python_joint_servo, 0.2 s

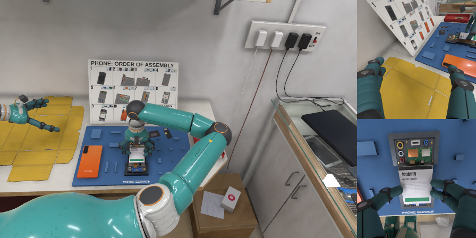R joints 98 75 -64 119 95 -92 162, 443 -209 45, 0 -1 -100, -8 -100 1, 52, tips 0 -35 134, 12 34 135, -12 34 135. L joints 90 84 -60 110 -65 32 -125, 580 127 155, 43 -75 -50, -90 -40 -18, 126, tips 0 75 145, 12 -74 147, -12 -74 147. Torso joints 404. Base. Camera -247 -166 849, 73 -21 -65, -19 -98 11
right.servo_j([1.709, 1.303, -1.109, 2.077, 1.666, -1.599, 2.826])
right.gripper.move(0.052)
right.move_thumb(0.000, -0.035, 0.134)
right.move_index(0.012, 0.034, 0.135)
right.move_middle(-0.012, 0.034, 0.135)
left.servo_j([1.578, 1.459, -1.045, 1.913, -1.140, 0.556, -2.180])
left.gripper.move(0.126)
left.move_thumb(0.000, 0.075, 0.145)
left.move_index(0.012, -0.074, 0.147)
left.move_middle(-0.012, -0.074, 0.147)
torso.move(0.404)
base.move(0.000, 0.000, 0.000)

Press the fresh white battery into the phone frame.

right.servo_j([1.687, 1.300, -1.118, 2.083, 1.643, -1.581, 2.828])
right.gripper.move(0.037)
right.move_thumb(0.000, -0.023, 0.129)
right.move_index(0.012, 0.024, 0.132)
right.move_middle(-0.012, 0.025, 0.133)
